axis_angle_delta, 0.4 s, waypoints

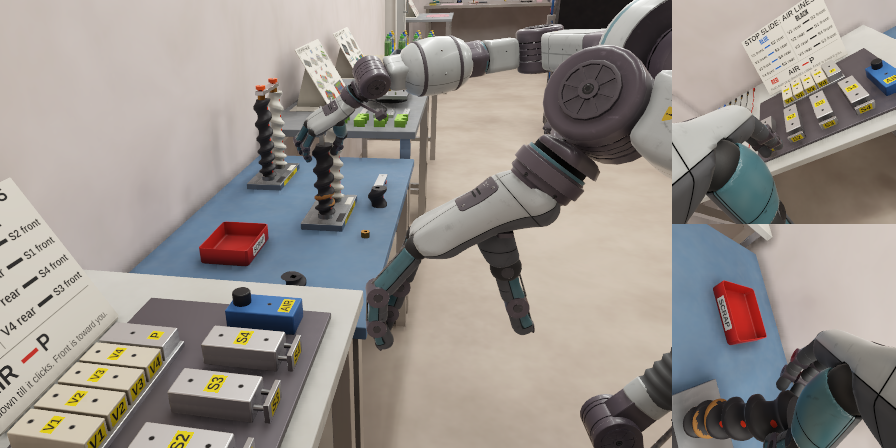R 711 -671 216, 15 -48 -87, 95 31 0, 54, tips 22 20 153, 34 95 155, 9 95 155. L 542 346 329, 0 0 -100, -100 0 0, 119, tips 22 14 152, 30 -130 154, 6 -130 154. Base. Camera 650 850 664, 2 -92 -40, -100 0 -4

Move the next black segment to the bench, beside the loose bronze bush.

right position: 0.0 0.0 0.0; gripper: 4.1; thumb: 0.0 0.6 0.0; index: 0.0 -0.8 0.0; middle: 0.0 -0.9 0.0
left position: 0.0 0.0 0.0
base: 0.0 0.0 0.0
